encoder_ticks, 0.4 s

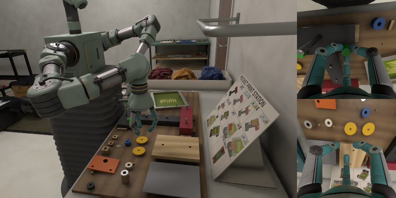R joints 69 61 -63 109 -142 125 115, 452 -355 142, 0 0 -100, 41 91 0, 38, tips 0 -27 147, 24 13 146, -23 13 147. L joints 109 -3 -128 120 -107 55 -141, 327 -23 64, 0 0 -100, -43 90 0, 19, tips 0 17 146, 16 -8 146, -15 -9 146. Torso joints 329. Base. Camera 623 -947 521, -21 90 -39, 98 21 -6
2831,2743,1327,3284,438,3475,3354,38,0,-27,147,24,13,146,-23,13,147,3285,2012,586,3416,831,2670,440,19,0,17,146,16,-8,146,-15,-9,146,329,0,0,2048

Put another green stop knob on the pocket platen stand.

2831,2743,1327,3284,438,3475,3354,38,0,-27,147,24,13,146,-23,14,147,3240,2043,629,3414,787,2749,876,28,0,22,146,20,-11,146,-20,-11,146,329,0,0,2048
